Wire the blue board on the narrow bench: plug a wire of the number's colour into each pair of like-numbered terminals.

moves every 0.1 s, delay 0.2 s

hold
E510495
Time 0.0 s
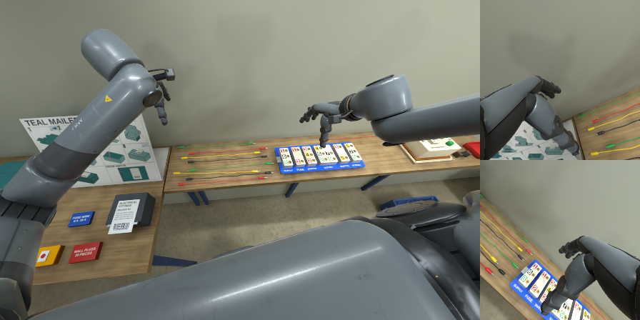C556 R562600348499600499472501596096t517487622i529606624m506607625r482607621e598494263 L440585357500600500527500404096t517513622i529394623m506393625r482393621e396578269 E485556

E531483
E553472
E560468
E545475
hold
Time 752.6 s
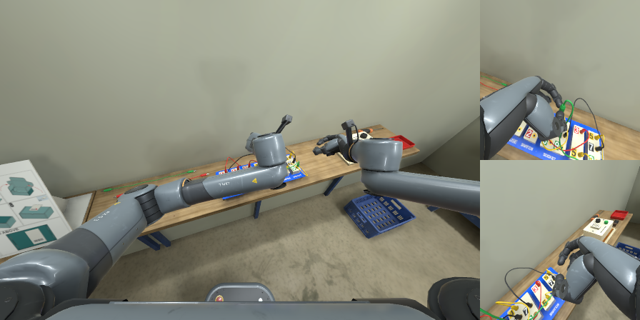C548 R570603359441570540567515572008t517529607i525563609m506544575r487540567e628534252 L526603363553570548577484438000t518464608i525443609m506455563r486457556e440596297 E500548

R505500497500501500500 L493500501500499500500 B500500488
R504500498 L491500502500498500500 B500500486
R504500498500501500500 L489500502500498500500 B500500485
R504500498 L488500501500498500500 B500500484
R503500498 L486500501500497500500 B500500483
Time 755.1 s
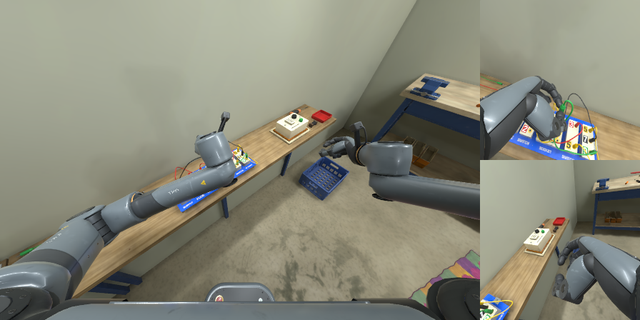C548 R574603357442570542570515570008t517529607i525563609m506544575r487540567e627532249 L478603363535570563593484466000t518464608i525443609m506455563r486457556e413599283 E500548

R497499502 L482500496500496500500e489498493 B500500485
R497500502500499500500 L484499496500496500500e491499493 B500500486
R497500502 L485500497500497500500 B500500487
R497500501 L487500497500497500500 B500500489
R496500502500499500500 L488500497 B500500492
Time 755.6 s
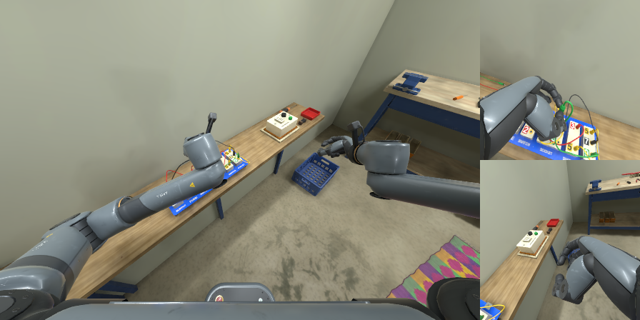C548 R573603358441570541569515571008t517529607i525563609m506544575r487540567e628533249 L469603361530570565595484473000t517464608i525443609m506455563r486457556e408599279 E500548

R495500502 L489500497500498500500 B500500494
R495500502 L491500497500498500500 B500500496
R496500502500499500500 L493500498500498500500 B500500497
R496500502 L495500499
R497500502 L497500499
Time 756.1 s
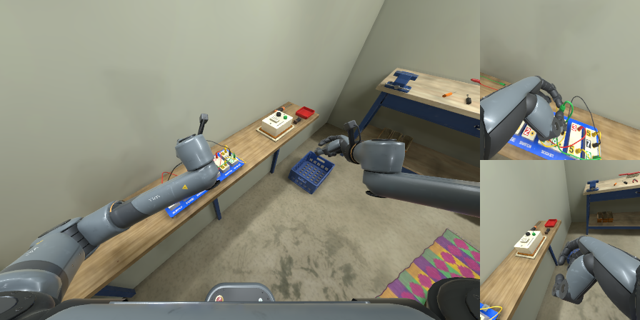C548 R571603359441570541568516572008t517529607i525563609m506544575r487540567e628534251 L463603359528570566596484477000t517464608i525443609m506455563r486457556e406600275 E500548

R497500502 L497500499
R497499501500499500500 L497500499500499500500
L499500500
hold
hold
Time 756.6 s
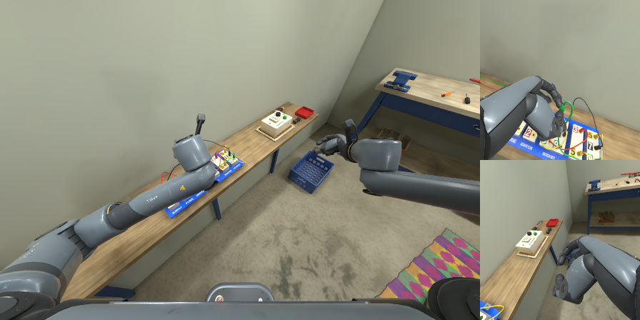C548 R569603359440570540567516573008t517529607i525563609m506544575r487540567e628535252 L461603359527570566596484478000t517464608i525443609m506455563r486457556e405600274 E500548

hold
L506502495500499500500
L513504489500498500500
L521506483500497500500
L526509480500496500500e525517501
L527509480500496499500e539531490
